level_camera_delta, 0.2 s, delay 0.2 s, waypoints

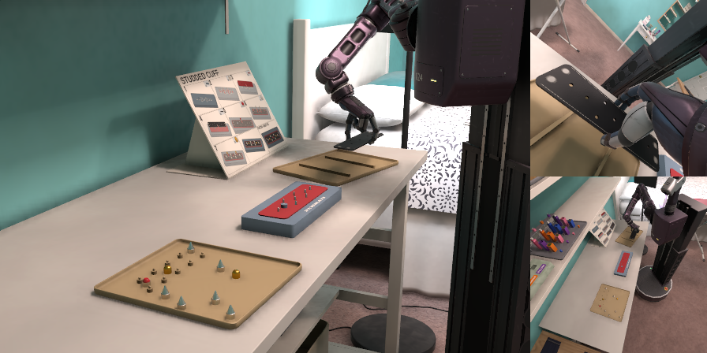R 258 379 1704, -2 100 -2, 86 1 -50, 53, tips 13 5 105, 20 70 106, 5 70 105, -8 34 49, -18 34 45. Base. Camera 475, 0 27 96, 100 0 0

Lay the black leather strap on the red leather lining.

R501500500500499500486t500507500i500497500m500497499r500500500l500500500 B500499500
